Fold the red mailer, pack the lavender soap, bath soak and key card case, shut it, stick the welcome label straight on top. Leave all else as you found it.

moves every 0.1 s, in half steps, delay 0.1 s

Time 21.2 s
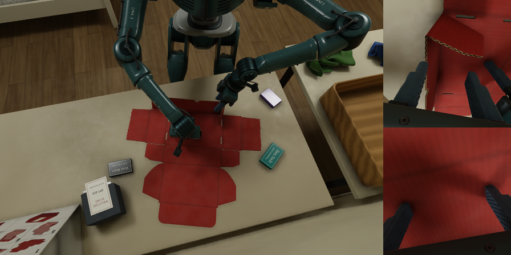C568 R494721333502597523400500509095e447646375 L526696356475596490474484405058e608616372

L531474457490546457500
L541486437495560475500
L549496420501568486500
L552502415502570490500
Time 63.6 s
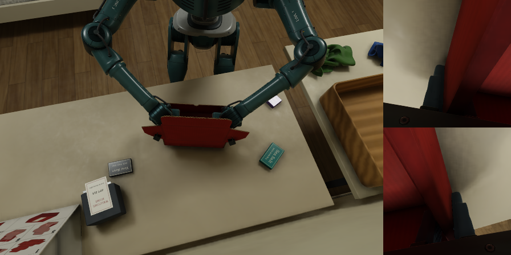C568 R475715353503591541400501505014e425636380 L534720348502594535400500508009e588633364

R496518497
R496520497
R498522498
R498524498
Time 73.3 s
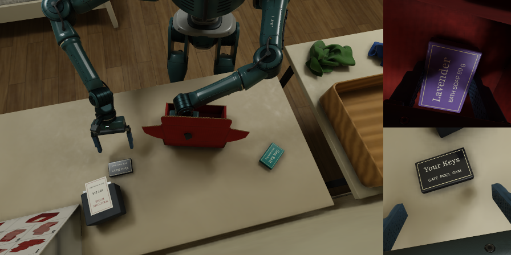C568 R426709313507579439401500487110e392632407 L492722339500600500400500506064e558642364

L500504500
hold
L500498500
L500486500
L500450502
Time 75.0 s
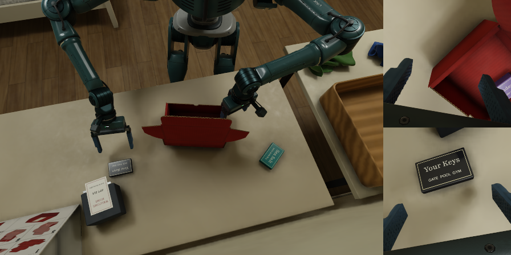C568 R426709313508579439401500487110e392632407 L542689341500600499415499448086e609620372

L596500470500434498500
L589504463500432498500
L584506460500432500500
L568510457500432500500
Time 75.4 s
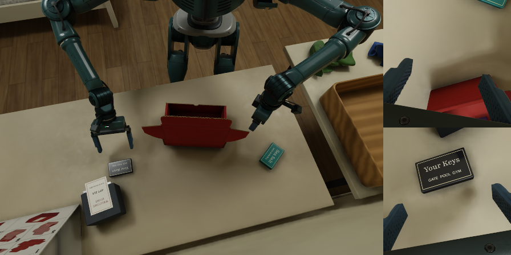C568 R426709313508579439401500487110e392632407 L566689334500600500454500411086e622621382

L550516453500432500500
L534522452500434498500
L524526454498434498500
L516528452498434498500e477506481
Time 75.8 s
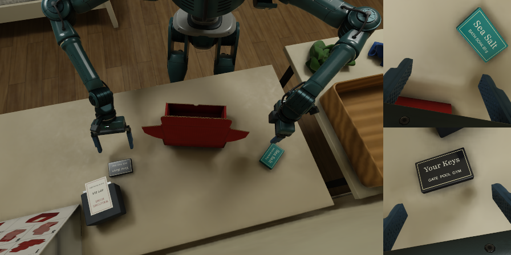C568 R426709313507579439401500487110e392632407 L576692324500600501502501400086e621623381

L510530449498432500500e470510476
L507532446500432500500e463512472
L508534449500432500500
L509530447498432500500
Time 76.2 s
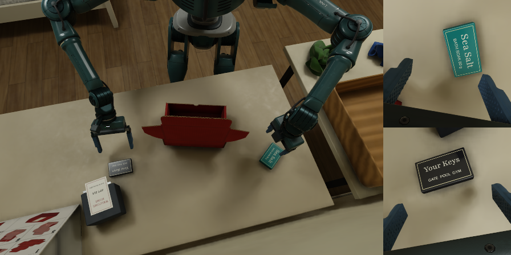C568 R426709313507579439401500487110e392632407 L578699313500600501550501414086e613626375

L507530453498438500500
L502518468498460500500
L500508488
hold
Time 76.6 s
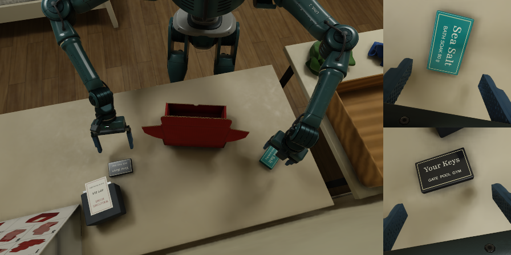C568 R426709313507579439401500487110e392632407 L580704305500600500578500438086e608629371

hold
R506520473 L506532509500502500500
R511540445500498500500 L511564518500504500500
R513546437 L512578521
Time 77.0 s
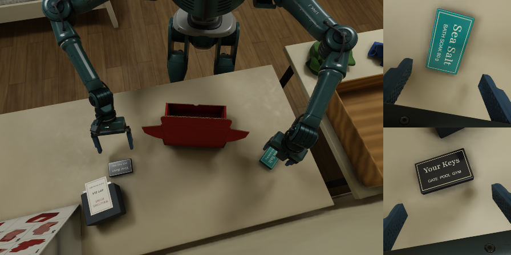C568 R426710311507579439401500488110e393633405 L580706306500600500578500437086e608630372

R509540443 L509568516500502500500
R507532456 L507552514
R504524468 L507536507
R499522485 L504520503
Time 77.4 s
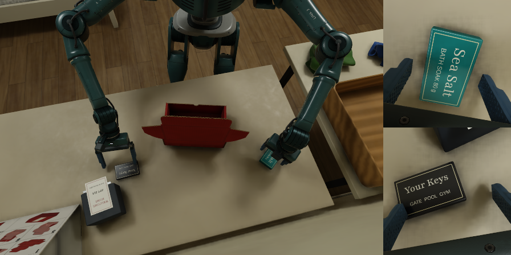C568 R429718298509578439401501486110e404639394 L582721310500600500577500436086e609637373

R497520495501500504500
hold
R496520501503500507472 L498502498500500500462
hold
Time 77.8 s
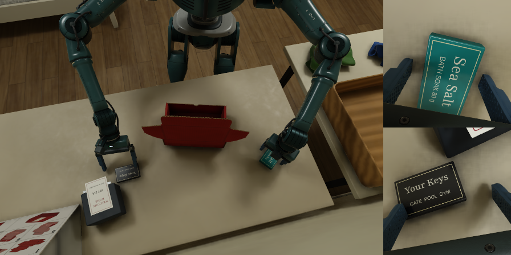C568 R429718297511578438401502486109e404639394 L583723310500600500577500436086e609638373

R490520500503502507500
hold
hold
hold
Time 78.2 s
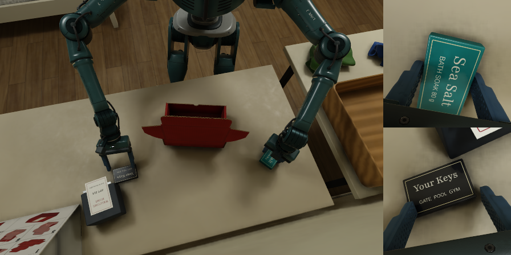C568 R430718297511578438401502486083e404639394 L583723310500600499577499436058e609638373

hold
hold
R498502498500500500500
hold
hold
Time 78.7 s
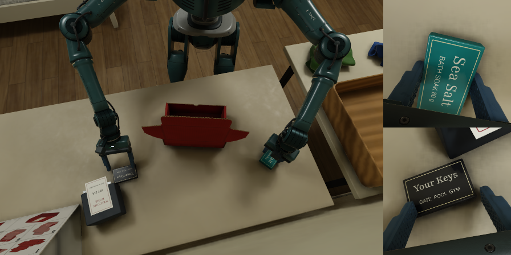C568 R430718297512577438401504486082e404639394 L583723310500600499577500436057e609638373

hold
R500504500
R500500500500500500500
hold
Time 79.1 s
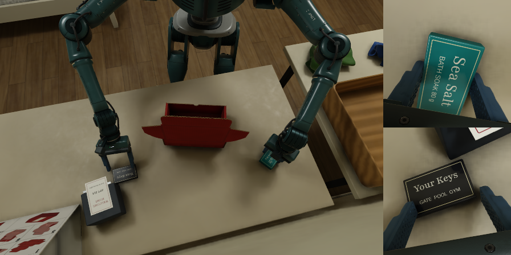C568 R430718297511577438401503486082e404639394 L583723310500600499577500436057e609638373

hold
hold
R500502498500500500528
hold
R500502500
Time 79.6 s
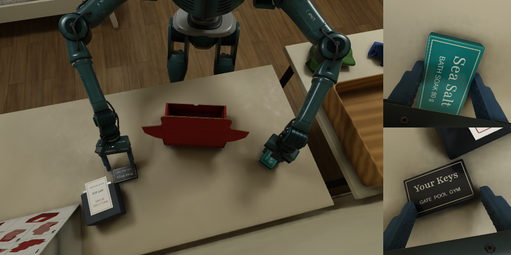C568 R430718296511577438401503486083e404639394 L583723310500600499577500436057e609638373

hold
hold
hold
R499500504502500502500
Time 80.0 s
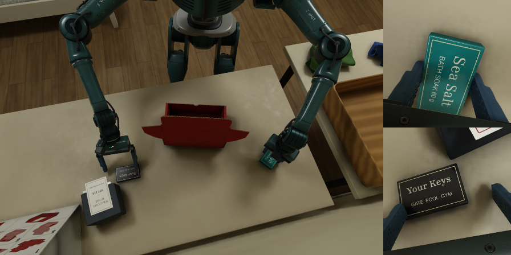C568 R430718297512577438401503486110e404639394 L583723310500600499577500436057e609638373

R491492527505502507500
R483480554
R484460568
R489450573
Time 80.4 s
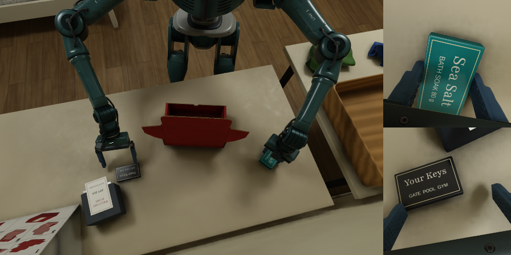C568 R428715304508579439401500487110e397635401 L583723310500600499577500436057e609638373

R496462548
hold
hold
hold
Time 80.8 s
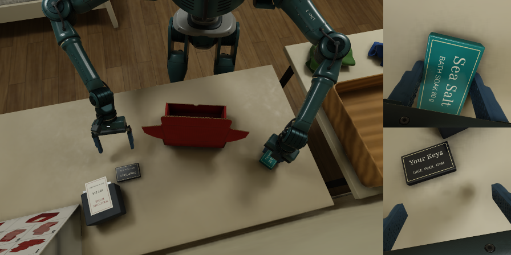C568 R427709312508579439401500487110e392632407 L583723310500600499577500436057e609638373

R521518466500498500500
R538536432500496500500
R547544418500496502500
R537542426500498502500
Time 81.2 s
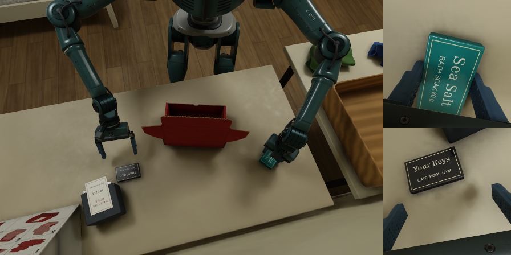C568 R431712305509579439401500485110e398635400 L583723310500600499577500436057e609638373

R526536442
R513528458
R503514476
hold
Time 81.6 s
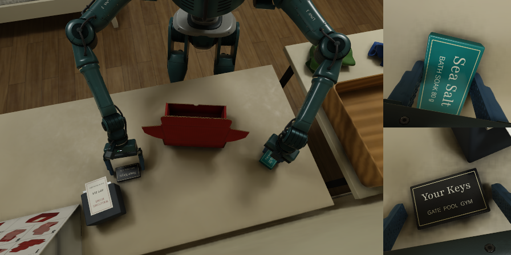C568 R437721292510579439401500484110e411642389 L583723310500600499577500436057e609637373

hold
R500500500500500500472
hold
hold
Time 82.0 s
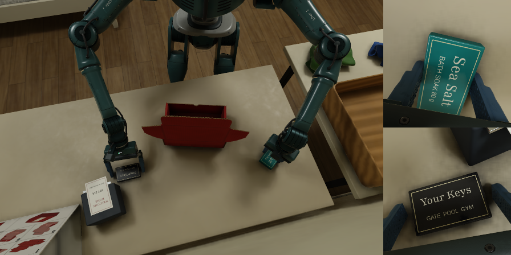C568 R437721292510579439401500484104e411642389 L583723310500600499577500436057e609638373

hold
hold
hold
hold
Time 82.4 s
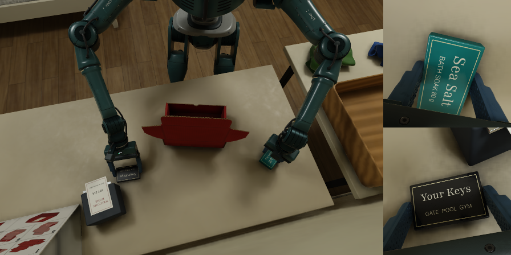C568 R437721292510579439401500484089e411642389 L583723310500600499577500436057e609638373

hold
R500502500500500500490
hold
hold
R498502500
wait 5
R499464514 L499462504502504500500
R497428536 L498424510502514500500
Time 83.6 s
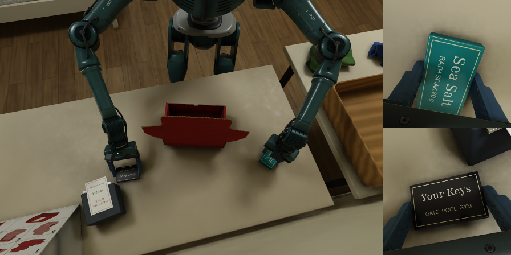C568 R437721292510579439401500484089e411642389 L583723310500600499577500436057e609638373

R499414567502504498500 L494416519500538500500
R501428594504510499500 L492436531500564500500
R503438609506514499500e438456567 L489448536500578500500
R506446613508514500500e446462567 L488452538500578500500
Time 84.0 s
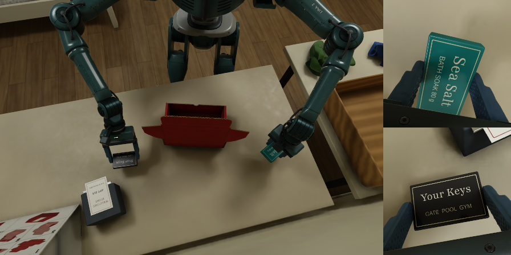C568 R436706305507580440401500488089e398631399 L581708314500600500557500417057e615630376

R522452613508514500500e460474559 L486454540500578500500
R544460607510514500500e476482538 L482458541502578500500e514484511
R574472588510512500500e500486498 L469462543502578500500e514484513
R598484571510510500500 L456468548502580500500e510484510
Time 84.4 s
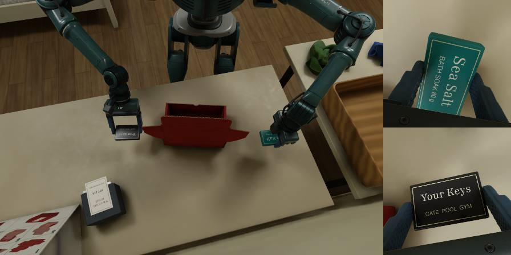C568 R441694331500583445400500500089e390625410 L577698324500600500495500400057e622624381

R602490553508508500500 L439476551500578500500e498482500
R587494544508506500500 L423488556502578500500
R550498524 L414490554502578500500
R519500508502502498500 L409492549500578500500
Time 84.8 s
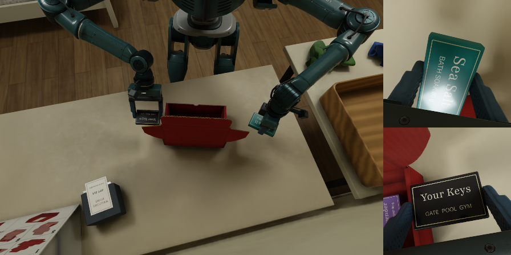C568 R461693342497586450400499505089e397624400 L563693335500600500440500420057e619622379

L393498536500576500500
R500500500500500500500 L377504522502574502500
L369510504502570502500
L363514493500568502500e384510448
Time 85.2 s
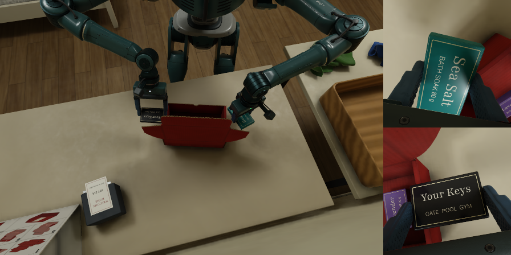C568 R461693342497587450400500506089e397624400 L540693341500600500407500464057e603623369

L376512489500560500500e389506461
L395510493500552500500
L442506494500530502500
L480500498500510502500
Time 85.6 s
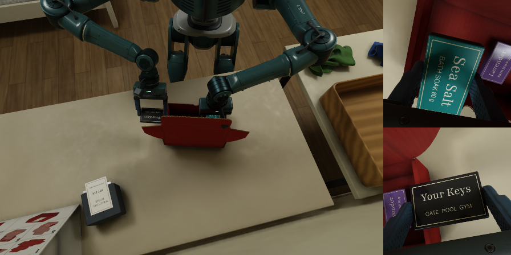C568 R461693342497587450400500505089e397625400 L516696339501600500400501505057e583625363

hold
hold
L500500498
hold
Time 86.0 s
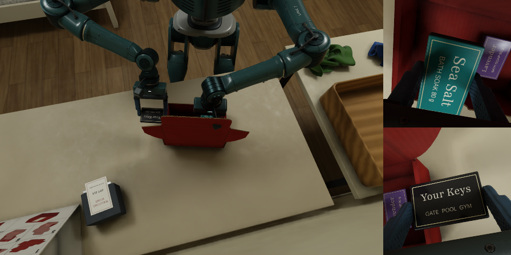C568 R461693342497587450400500505089e397625400 L515696339500600500400500506057e584625363

L500500500
R502498500
hold
R500498500
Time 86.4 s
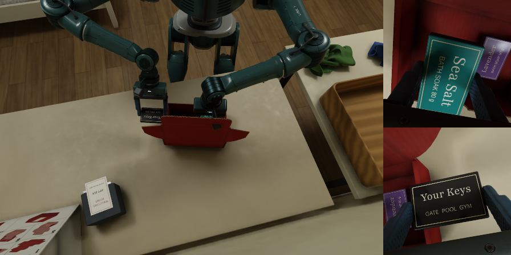C568 R462693342497587450400500505089e397625400 L515696339500600500400500506057e583625363

hold
hold
L500546498
L501594496
L501612496
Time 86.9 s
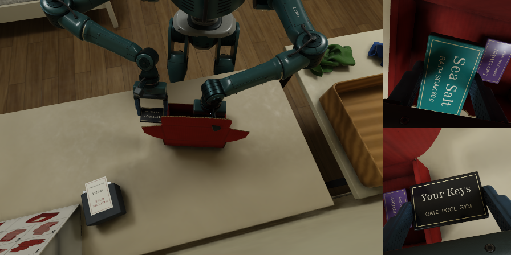C568 R462692342497587450400500505089e397625400 L515705339500600501400500506057e582630363

L499596496
L498572498
L498548498498500500515
L500524498
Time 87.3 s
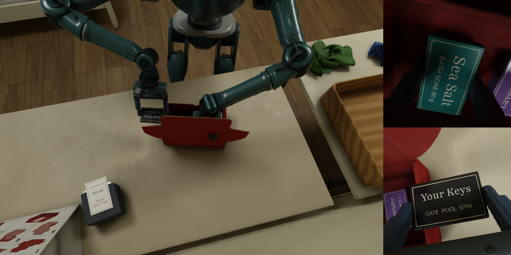C568 R462692342497587450400500505089e397625400 L515721338500600500400500506057e580638363

hold
hold
hold
L500498502
L500486502
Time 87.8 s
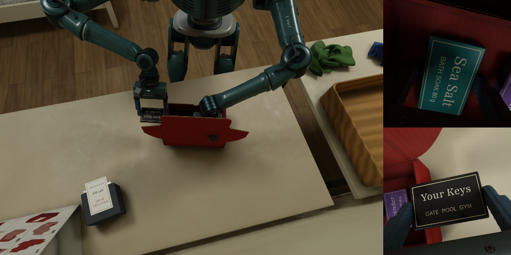C568 R462692342497587450400500505089e397625400 L515722338500600500400500506072e579639363

L500446502500500500500
R508500500 L502406502500500500460
R543502490 L510382502502498500460
R584506480 L522376502504490503460
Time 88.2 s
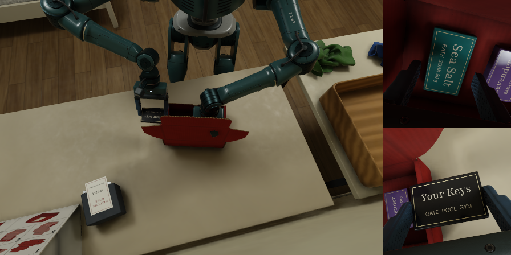C568 R465693342497587450400500505089e399625397 L515705338500600500400500505057e583630363

R613508474 L555406501506464511463e576452517
R620514473 L584444500510438520500e613474535
R605540476 L602464498513424525500
R579566481 L607470497515422526470
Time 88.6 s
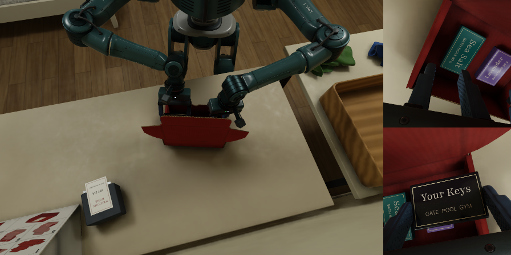C568 R486695337497587450400499506089e415627384 L528691339489599503404490474026e597624367

R543580488 L600470488517424526500
R513576495 L590474477521428529500
R498562498 L577476460526430532500
R496544497 L568478446532432535500e540510537
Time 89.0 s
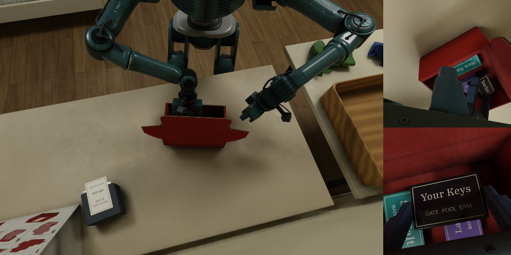C568 R494713335497587450400500506089e427639379 L550684334463593504442480421000e624627383

R498524500 L549480430534436535500e512510511
L531484416534440533500
L505494405533450527500
L484498409529462520500
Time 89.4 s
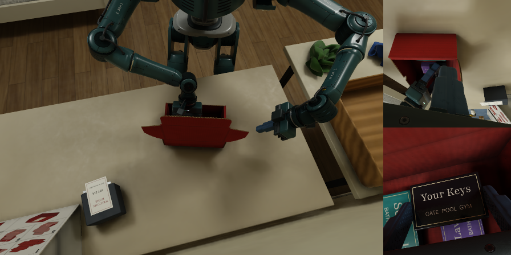C568 R494714334496585448400499506089e428640379 L558681317440580504485494401000e622630382

L481500441516478509500
hold
hold
hold
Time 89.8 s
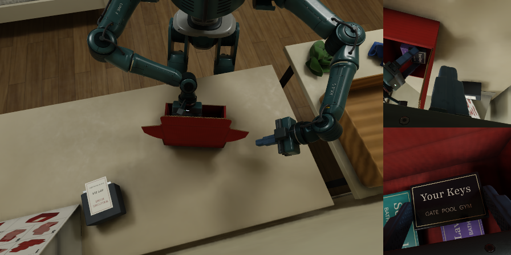C568 R494714334497585448400499506089e428640379 L556680310436577504495501400000e617631377

R500514502 L469502510
R498516502 L444502523500500500516
L450500537
L473500542500500500536
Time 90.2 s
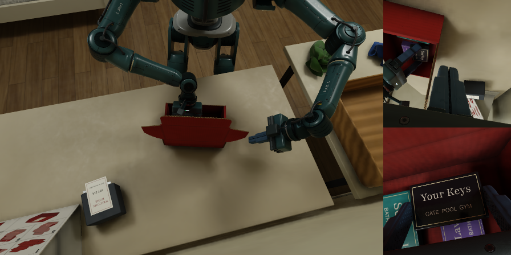C568 R494714334497585448400500506089e428640379 L548681313436577504494500400005e617631377

L481500545
L473500544500500500537
L461500533500500502500
L451500521501502504527
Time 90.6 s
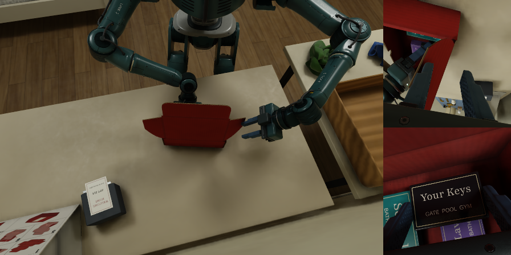C568 R494714334497585448400499506089e428640379 L542681323436577503495499400045e621631381

L444498507502502509500e482500486
L443498501502500511500
L445494499501500515493
L449494498501500516477
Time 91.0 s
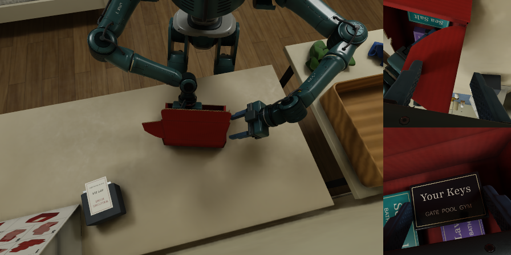C568 R494714334497585448400500506089e428640379 L532680324432573504494500400063e618631378

L457492491502498519500
L464490487502498519468
L473490482500500518500
R497514504504500499515 L484492480501500516472
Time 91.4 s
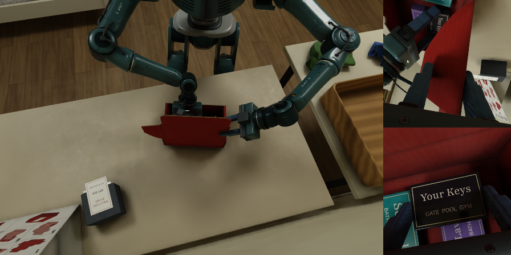C568 R494714334497585448400499506089e428640379 L524678323423563505494500400032e615635376

R497510504 L493494486500500510500
R499504504 L498498491501500506491
R500486500 L500500498499500504495
R500480500 L502502500500500502495
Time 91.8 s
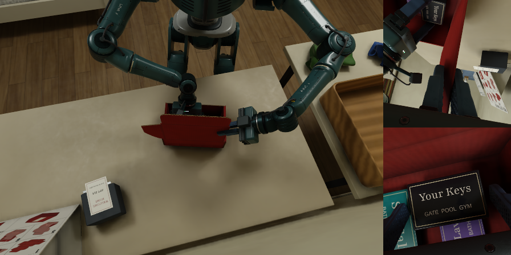C568 R494715335497586449400500506104e428640379 L522677320418558505494500400010e613638375

R498452500 L502502500500500500495
R495422503502502498460
R482406509507510493460
R467412512517518487460
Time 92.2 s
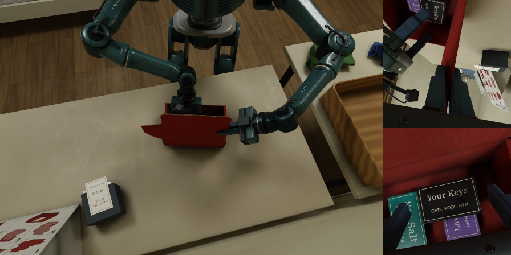C568 R493703335497587450400501507095e425634379 L522677320418557505493500400007e613638375

R444436513527532477460
R427462516537546469460
R419476518542552464460
R417478518542552464460
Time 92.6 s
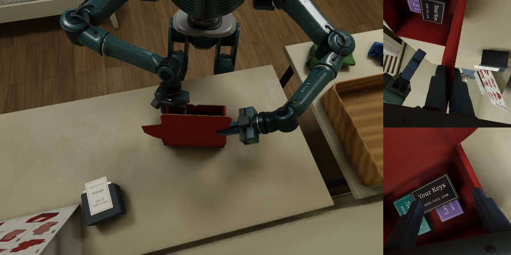C568 R479690339506596474409516539055e409628388 L522677320418557505494500400007e613638375

R417478516542550464465
R418478512542550464460
R425478499536552462463
R428478482532556462500
